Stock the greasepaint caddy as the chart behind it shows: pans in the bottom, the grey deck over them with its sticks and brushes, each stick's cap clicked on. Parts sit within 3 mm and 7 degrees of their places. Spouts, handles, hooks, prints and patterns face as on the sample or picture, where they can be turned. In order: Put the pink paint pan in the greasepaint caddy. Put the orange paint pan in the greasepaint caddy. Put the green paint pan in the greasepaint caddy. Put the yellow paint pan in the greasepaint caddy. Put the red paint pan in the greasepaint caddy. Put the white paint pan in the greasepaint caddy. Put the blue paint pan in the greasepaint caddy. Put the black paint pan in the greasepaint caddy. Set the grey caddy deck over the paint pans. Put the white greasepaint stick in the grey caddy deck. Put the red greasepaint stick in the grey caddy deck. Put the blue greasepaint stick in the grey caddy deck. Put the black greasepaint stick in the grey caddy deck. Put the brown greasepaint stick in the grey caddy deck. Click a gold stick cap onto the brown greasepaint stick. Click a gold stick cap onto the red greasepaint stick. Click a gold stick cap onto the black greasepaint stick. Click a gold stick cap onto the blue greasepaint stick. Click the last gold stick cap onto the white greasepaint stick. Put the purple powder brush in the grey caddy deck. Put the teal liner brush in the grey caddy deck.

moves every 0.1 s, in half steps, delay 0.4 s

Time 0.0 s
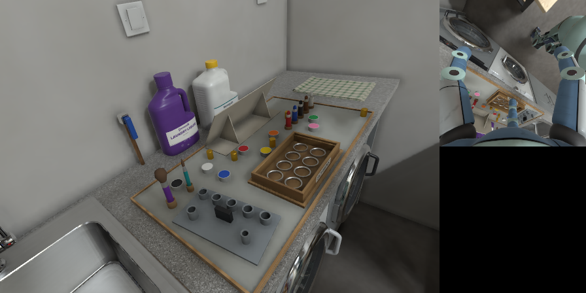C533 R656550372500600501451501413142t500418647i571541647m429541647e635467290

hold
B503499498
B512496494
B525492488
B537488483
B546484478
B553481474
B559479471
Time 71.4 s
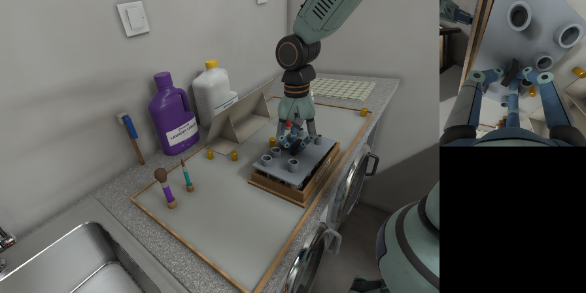C533 R541592384499600500425500566010t500482647i508507644m491507644e581468336

hold
R501506498
R501516498
R500522500
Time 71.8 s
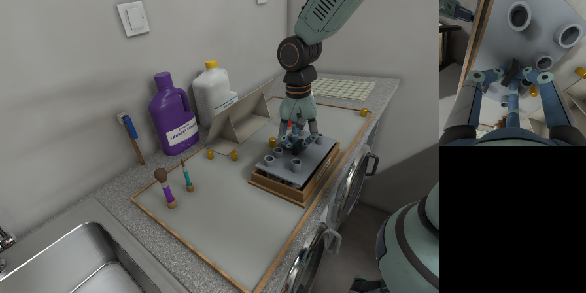C533 R541592384500600500425500566010t500482647i508507644m491507644e580468336

R500520500
R500514500t500517492i490492493m510492493
hold
hold
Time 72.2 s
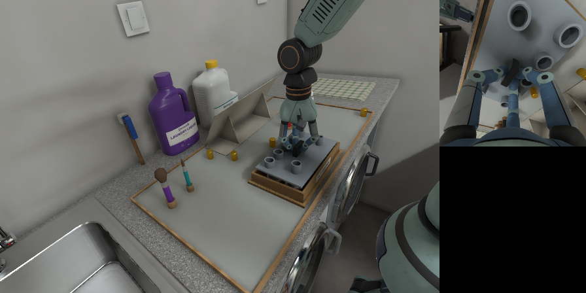C533 R542595384500600500425500566010t500482647i508507644m491507644e579469338

R500500500
Rt500515493i492491494m508491494
hold
Rt500514493i493492494m507492494
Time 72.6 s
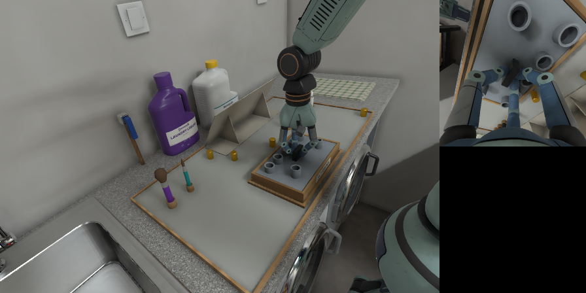C533 R542597384500600500425501566009t500484647i507508644m493508644e578469339

R500502500t500508495i498495497m501496497
Rt500496498i509502501m491502501
Rt500488500i517506503m483506503
R500498500t500488501i518506504m482506504
R502486500t500491501i513505502
R502472500t500497500i505502501m495502501
R504460507
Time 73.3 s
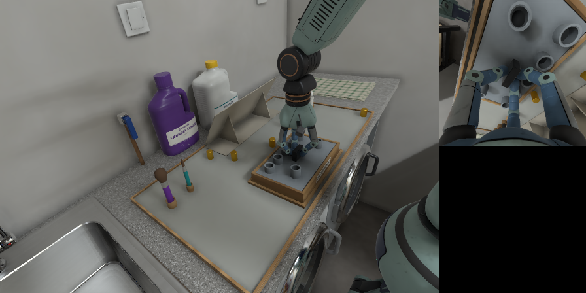C533 R542597384500600500425501566028t500476646i517512645m482512645e577469340

R507456521
R518462547
R530476571
R538486585500502500500
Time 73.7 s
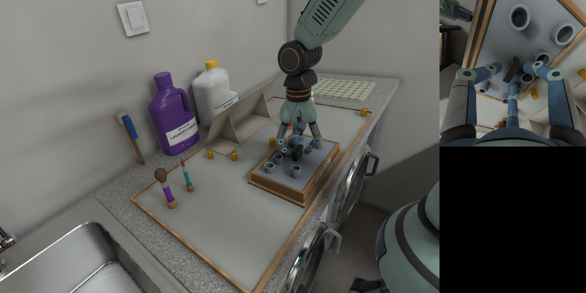C533 R542592384500600500425500566043t500471647i526515647m475515647e580468336

R540492593
R542494595
R542496595
R542498595502502500500
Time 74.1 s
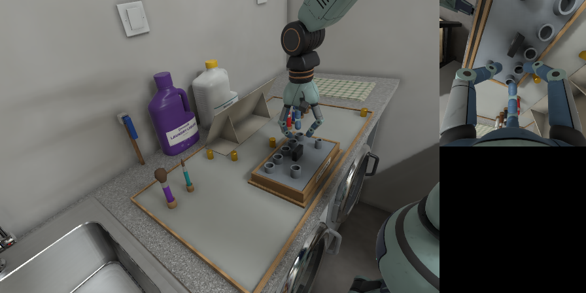C533 R549586401500600499426500567043t500471646i525515647m474515647e581468340

R540500595
R540502593502502500500
R542502595
R542500595
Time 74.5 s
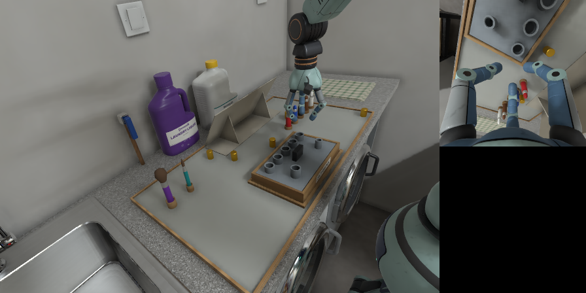C533 R557585419500600499426500567043t500471646i525515647m474515647e581472352

R540500595502502500500
R541502597
R540502595
R542502595502502500500
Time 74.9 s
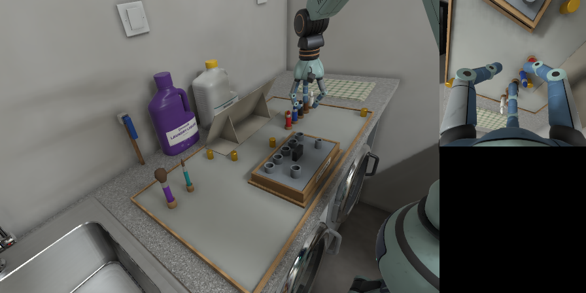C533 R568585442500600499427500568043t500471646i525515647m474515647e582479365

R542506595
R539510591
R534512580
R525518558
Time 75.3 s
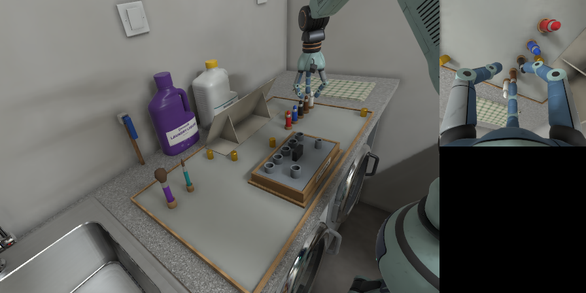C533 R577585463500600500428500569043t500471646i525515647m474515647e585490380

R515522535
R506516517
R503506505
R500502500500502500500
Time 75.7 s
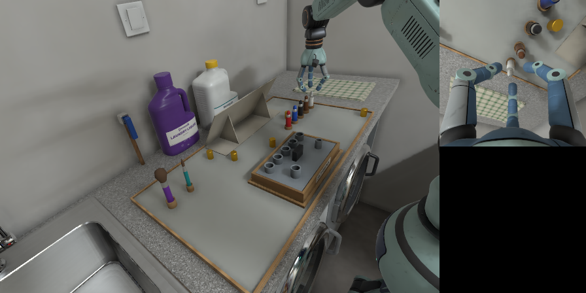C533 R583588477500600500428500569043t500471646i525515647m474515647e588504393

hold
hold
hold
R502512500t500505500i495497500m505497500
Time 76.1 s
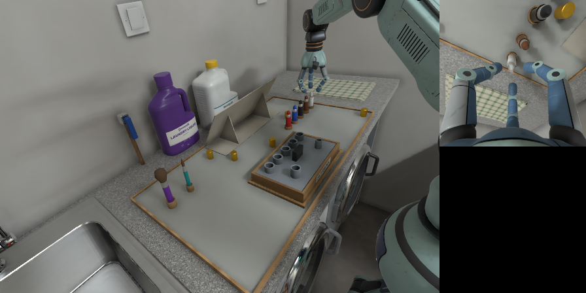C533 R584590479500600500428500569043t500471646i525515647m474515647e589507395

R503526497
R503542497t500505500i495497500m505497500
R502552500t500505500i495497500m505497500
R500546500t500505500i495497500m505497500
R500536498t500505500i495497500m505497500
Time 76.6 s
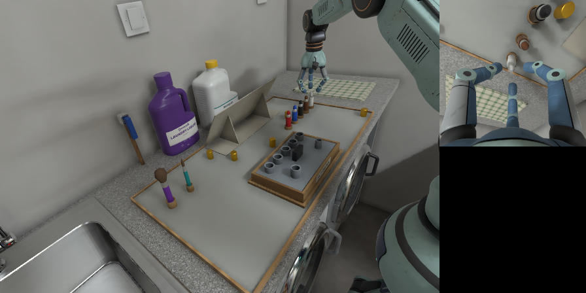C533 R584593479500600500428500570035t500474646i522513647m478513647e589507395

R500518500t500505500i494497499m505497499
Rt500505500i494497499m505497499
Rt500505500i495497500m505497500
Rt500501499i497498499m502499499
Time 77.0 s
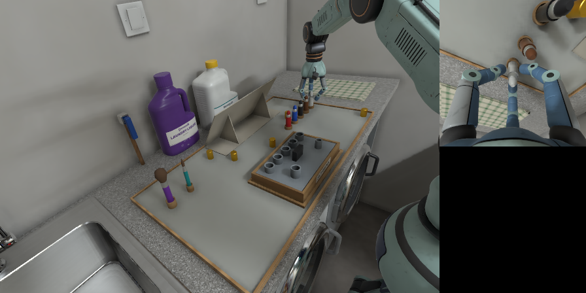C533 R584601479500600500428500570024t500480646i517510647m482510647e588510397

Rt500504497i493496496m507496496
Rt500508496i489493493m510494494
R500498500t500509496m511494494
R500484500
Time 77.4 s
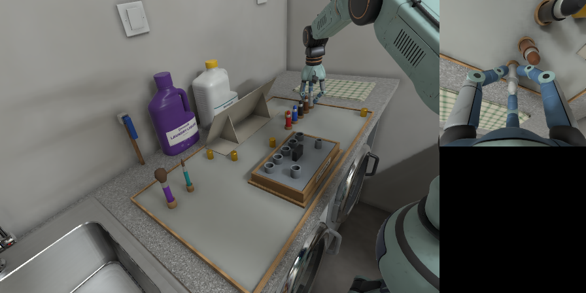C533 R584603479500600500428500570017t500483647i514508648m486508647e588511397

R499468496500498500500
R497454480500494500500
R492446461500490500500
R486448434500486500500
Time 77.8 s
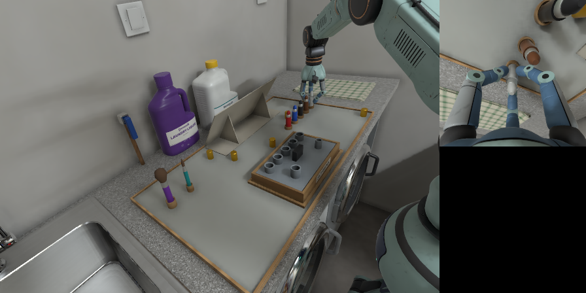C533 R584602479500600500428500570015t500484646i513507646m486507646e588510397

R479458408500480500500
R474468395500476500500
R471476394498474500500
R467482393498470499500
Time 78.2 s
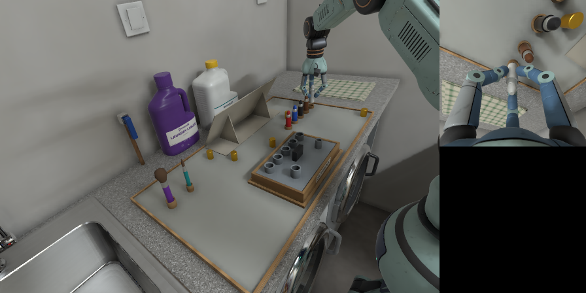C533 R583592473500600500424500566015t500484646i513507646m486508646e588499388

R464488396498468499500
R457490395498468500500
R452492397498468500500
R446494400498466500500
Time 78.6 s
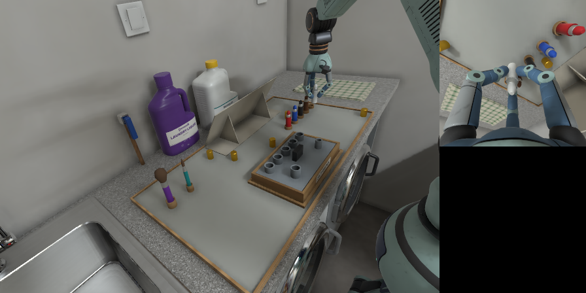C533 R578586450500600501414500551015t500484646i513507646m486507646e585482371

R441496405498466500500
R436498409498468500500
R433498414498470500500
R428500417498472500500
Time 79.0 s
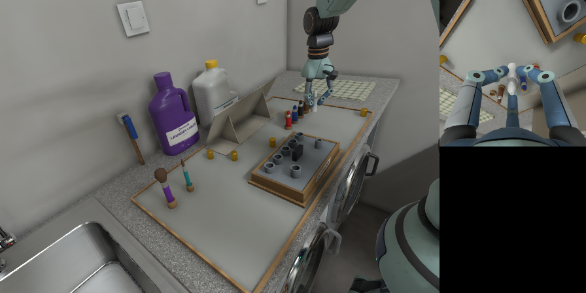C533 R566584425500600501403500525015t500484646i513507646m486508646e583473354

R424500420498476500500
R428502425498480500500
R431506431498482500500
R446512450499488502500
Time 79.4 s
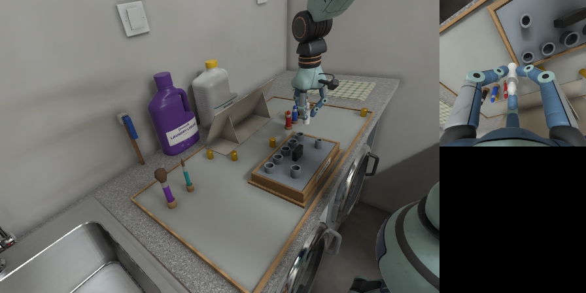C533 R551584406500600501400500502015t500484646i513507646m486508646e581469343

R463516468499492502500
R484512485
R495506497
hold
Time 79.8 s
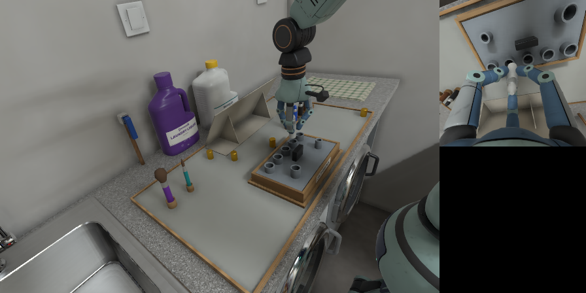C533 R537585391501600501401501489015t500484646i513507646m486508646e579468338

hold
hold
hold
hold
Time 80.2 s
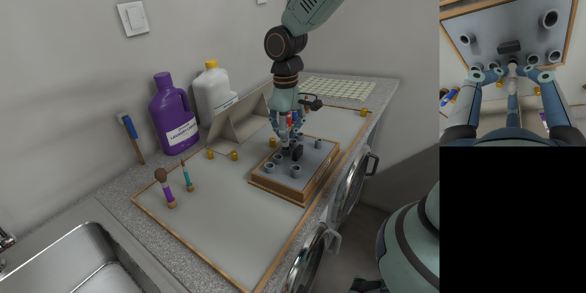C533 R535587389500600500401500487015t500484646i513507646m486508646e578469338

hold
R501506498
R503514497
R501520498
R500524498
R500524500m509494494
R500522500
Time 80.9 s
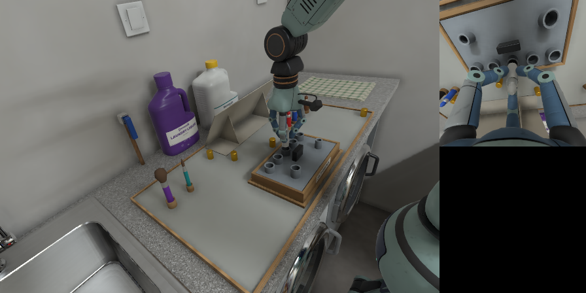C533 R535588389500600500401500488015t500484646i513507646m486508646e578469339

R500512500
hold
hold
R500502500t500506497i493496496m507495497
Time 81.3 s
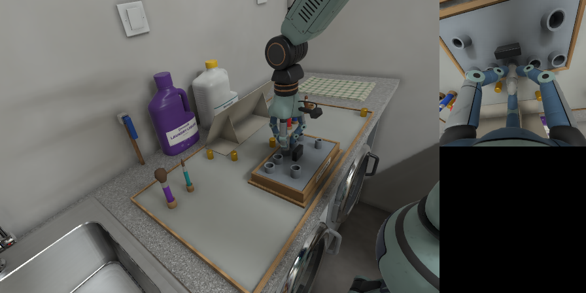C533 R535593389500600500401500488015t500484646i513507646m486507646e576470341

Rt500502499i497499499m502498499
Rt500499500i501500500m499501500
R500496500t500497500i503501500m498502500
R500484500t500495500i504502500m496502500
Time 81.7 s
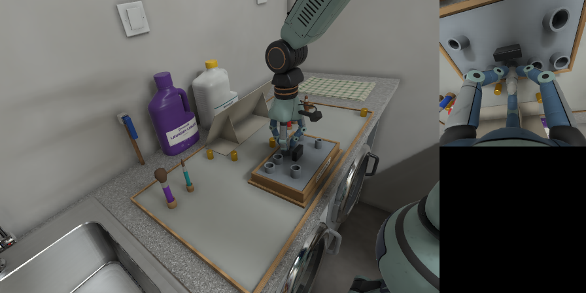C533 R535594389500600500401500488015t500484646i513507646m486507646e575470342

R500468500t500488500i512507500m490506500
R500446502t500491500i510506500
R504434507
R509442529
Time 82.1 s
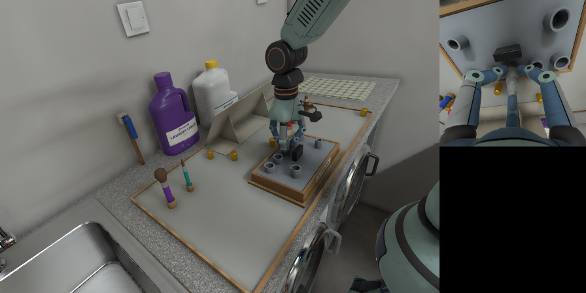C533 R535594389500600500401500488020t500481646i515508647m484509646e576470341

R515462552
R520482580
R526496597
R530506604
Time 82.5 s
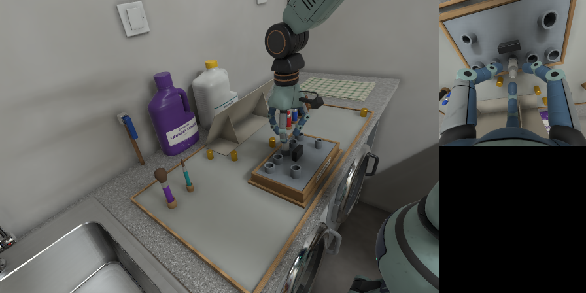C533 R536581391500600500401500487041t500471646i525514647m475514646e581468336

R532508605
R531512608
R529516602
R528526594
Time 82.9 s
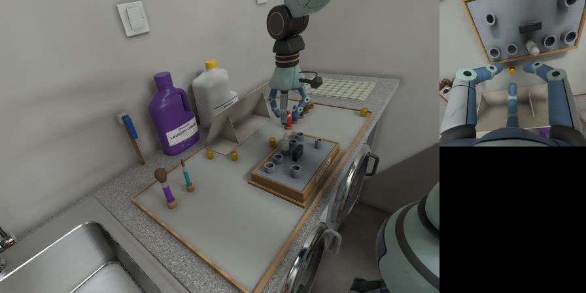C533 R541578408500600499401500488042t500471646i525514647m475514646e578471346

R523536585
R514542558
R507540529
R502524510
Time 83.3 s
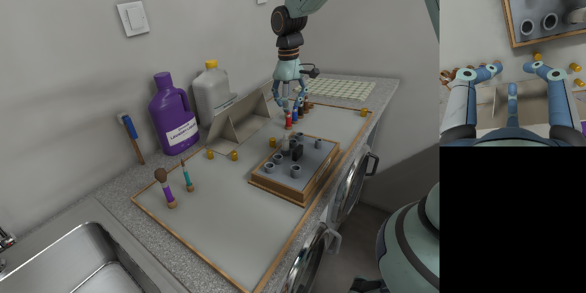C533 R548581430500600499401500487042t500471646i525514647m475514646e576479361

R500510502
hold
hold
hold
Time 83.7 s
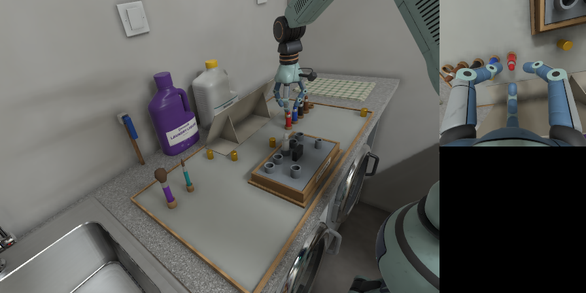C533 R551589441500600499401500487042t500471646i525514647m475514646e575484370

hold
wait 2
R500512500t500504500i496498500m503498500
R500526500
R500542500t500504500i496498500m503498500
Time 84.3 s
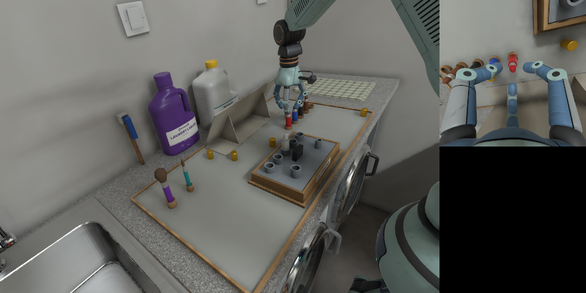C533 R551590441500600500401500487042t500471646i525514647m475514646e575484370

R500550500t500504500i496497500m504498500
R500546500t500504500i496497500
R500532498t500504500i496497500m504498500
R500516498t500504500i495498500m503498500
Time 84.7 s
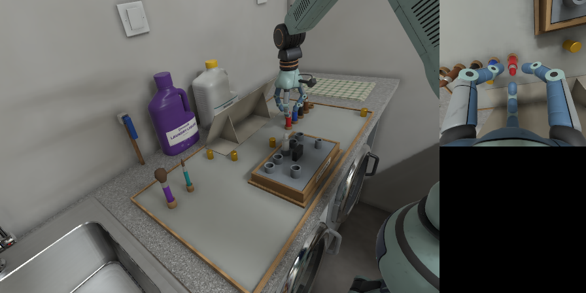C533 R551595441500600500401500488035t500475646i522513647m477513646e574486372

Rt500504500i495498500m503498500
Rt500504500i495498500m504498500
Rt500504501i495497500
Rt500499500i500499499m504498500
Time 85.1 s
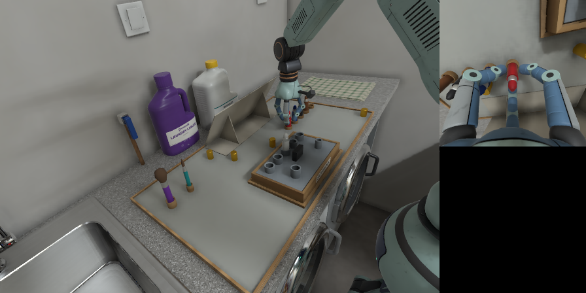C533 R551603441500600500401500488023t500481646i516509647m482510646e573489374

Rm504498500
R500500502t500502499i498498499m500501500
R500488502t500506498i493496498m503498498
R500470498t500509497i489494496m507496496
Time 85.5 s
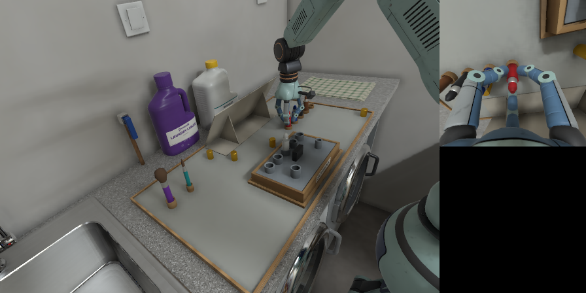C533 R551602441500600500401500488018t500483647i514508647m485509646e573489374

R494446493
R486430487i491494495
R468424469m508496496
R449428451
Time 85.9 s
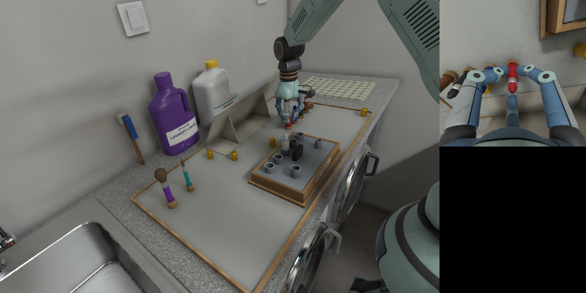C533 R551600441500600500401500488016t500484646i513508647m486508646e573487373

R438440435i491494495
R438458425t500508496i490493494m509495495
R440472416t500509496i488493493m510494495
R446482408
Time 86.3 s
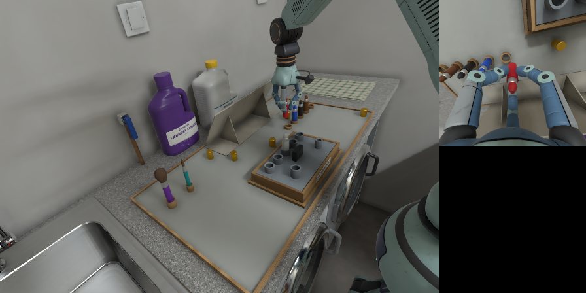C533 R542582433500600501401500488015t500484646i512508647m486508646e574481364

R456488400
R470494396
R484502395
R494510394
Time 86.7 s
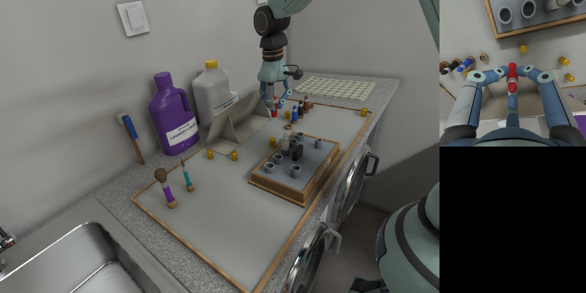C533 R530577414500600501401500488015t500484646i512508647m486508646e573475351

R503522403
R506534416
R505540445
R501540473
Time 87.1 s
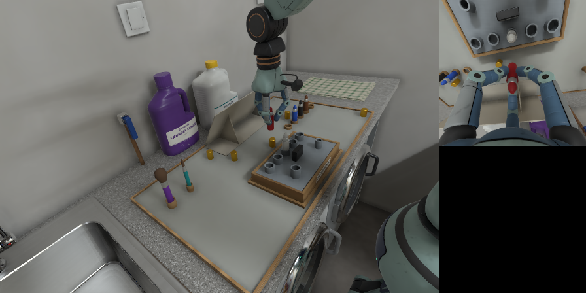C533 R526577394500600501401500488015t500484646i512508647m486508646e577469339

R500526492
R500512498i488492493m511496495
hold
hold
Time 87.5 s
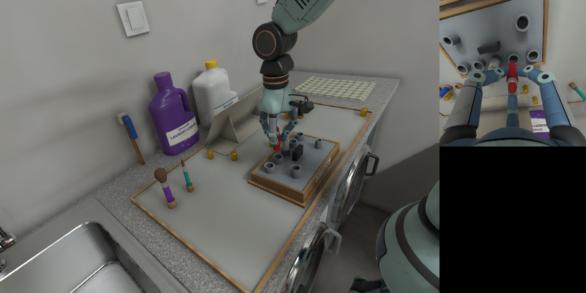C533 R527586381500600500401500488015t500484646i512508647m486508646e578468335

hold
hold
hold
hold
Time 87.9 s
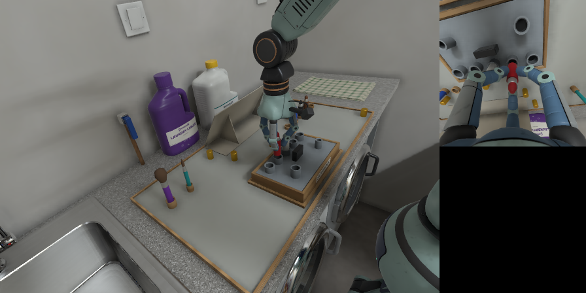C533 R527587381500600500401500488015t500484646i512508647m486508646e577468336

R501506498
R503512497
R503518497
R501524498
R500524500
R500520500t499509497m510495496
R500512500
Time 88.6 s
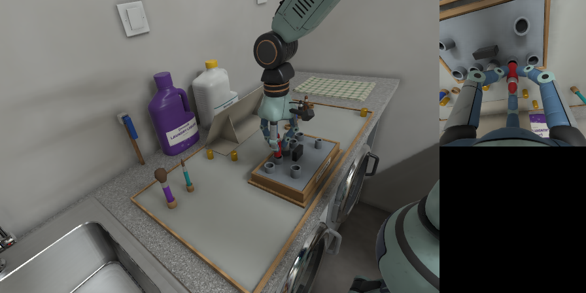C533 R528589380500600500401500488015t500484646i512508647m486508646e576469337

hold
Rt499509496m510495495
hold
Rt499507497i491494495m508496496
